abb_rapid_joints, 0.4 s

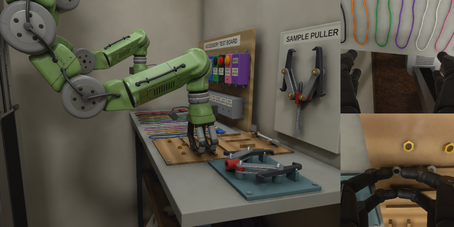R joints -6 -11 32 88 132 130 52, 468 -164 7, 10 -1 -99, 7 100 0, 10, tips 18 -14 130, 18 13 131, -18 6 130, -18 -6 130. L joints 27 -34 83 66 64 -153 128, 393 355 119, 0 0 -100, 0 -100 0, 126, tips 18 74 147, 18 -74 147, -18 -74 147, -18 74 147. Torso joints 781. Base. Camera 153 -828 259, 30 94 -18, 95 -31 -1
T_ROB_R: MoveAbsJ [-5.5,-10.8,32.4,87.8,131.8,130.4,52.2], vmax, fine, tool0;
T_ROB_R: g_MoveTo 10.1;
T_ROB_R: Set_thumb [18.5,-13.5,130.4];
T_ROB_R: Set_index [18.4,12.6,130.6];
T_ROB_R: Set_middle [-18.4,6.1,129.8];
T_ROB_R: Set_ring [-18.4,-6.2,129.6];
T_ROB_L: MoveAbsJ [26.8,-33.8,82.9,65.7,64.3,-153.0,127.6], vmax, fine, tool0;
T_ROB_L: g_MoveTo 126.1;
T_ROB_L: Set_thumb [18.4,74.0,146.6];
T_ROB_L: Set_index [18.4,-74.1,146.5];
T_ROB_L: Set_middle [-18.4,-74.1,146.5];
T_ROB_L: Set_ring [-18.4,74.1,146.5];
Set_torso [780.5];
Set_base [0.0,0.0,0.0];

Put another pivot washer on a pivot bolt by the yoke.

T_ROB_R: MoveAbsJ [-4.3,-11.9,37.1,88.0,126.9,137.4,47.8], vmax, fine, tool0;
T_ROB_R: g_MoveTo 0.0;
T_ROB_R: Set_thumb [18.5,-8.9,128.3];
T_ROB_R: Set_index [18.4,4.5,127.4];
T_ROB_R: Set_middle [-18.4,1.5,127.1];
T_ROB_R: Set_ring [-18.4,-2.2,127.5];
T_ROB_L: MoveAbsJ [26.8,-33.9,82.9,65.7,64.4,-153.1,127.6], vmax, fine, tool0;
